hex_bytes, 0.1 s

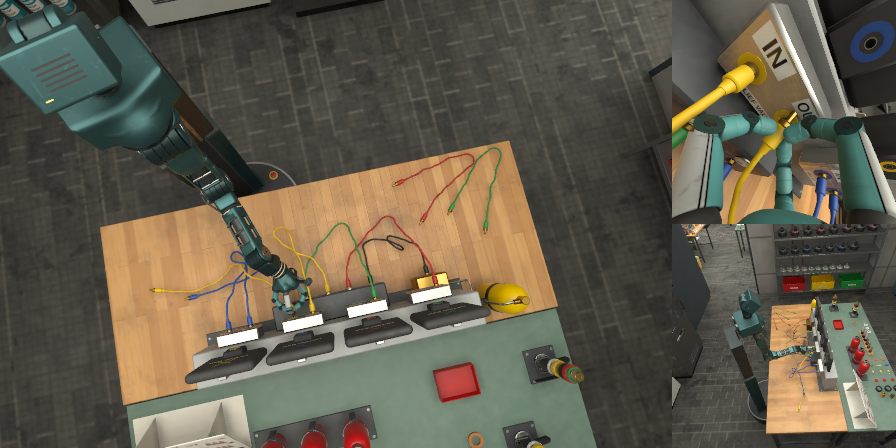R -150 1319 -117, 16 41 -90, -80 -47 -36, 12, tips 0 -18 137, 7 4 130, -14 8 136. Base. Camera 1482, 0 99 14, 100 0 0

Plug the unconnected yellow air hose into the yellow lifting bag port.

800800800800800800FFF8008008007FB7F27F5800800800800800800
